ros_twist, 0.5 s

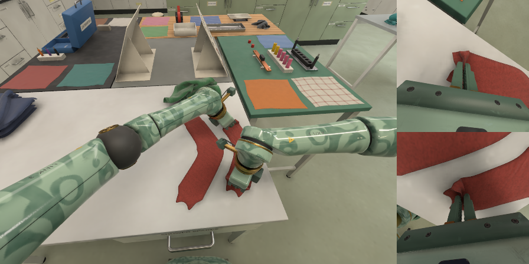R 364 -125 834, 0 1 -100, 86 -51 -1, 7. L 619 -133 838, 28 -51 -81, -88 -47 -1, 4. Base. Head 0 50. Camera 158 0 1331, 64 0 -77, 0 -100 0

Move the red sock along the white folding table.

right_twist: {linear: {x: 0.003, y: 0.008, z: 0.064}, angular: {x: 0.00, y: 0.00, z: 0.00}}
right_gripper: {position: 0.002}
left_twist: {linear: {x: -0.001, y: 0.008, z: 0.063}, angular: {x: 0.00, y: 0.00, z: 0.00}}
left_gripper: {position: 0.001}
cmd_vel: {linear: {x: 0.000, y: 0.000}, angular: {z: 0.000}}
head: {pan: 0.00, tilt: 0.00}
